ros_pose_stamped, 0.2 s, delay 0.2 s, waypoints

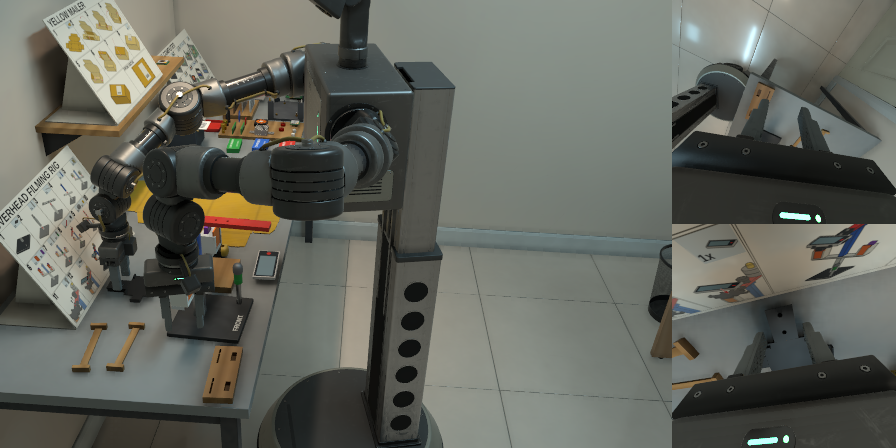R 601 -20 30, 0 0 -100, -22 -98 0, 52. L 419 461 257, 0 0 -100, 100 4 0, 42. Base. Camera 338 1418 1002, -16 -85 -50, -99 16 4
right_pose: {position: {x: 0.6007, y: -0.0200, z: 0.0297}, orientation: {x: -0.994, y: 0.110, z: 0.000, w: 0.002}}
right_gripper: {position: 0.0516}
left_pose: {position: {x: 0.4192, y: 0.4607, z: 0.2571}, orientation: {x: 0.693, y: 0.721, z: -0.002, w: 0.001}}
left_gripper: {position: 0.0418}
base: {forward: 0.0000, left: 0.0000, turn_left: 0.000}

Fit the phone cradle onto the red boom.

right_pose: {position: {x: 0.6003, y: -0.0200, z: 0.0137}, orientation: {x: -0.994, y: 0.110, z: 0.000, w: 0.003}}
left_pose: {position: {x: 0.4192, y: 0.4610, z: 0.2571}, orientation: {x: 0.693, y: 0.721, z: -0.002, w: 0.001}}
base: {forward: 0.0008, left: 0.0000, turn_left: 0.000}
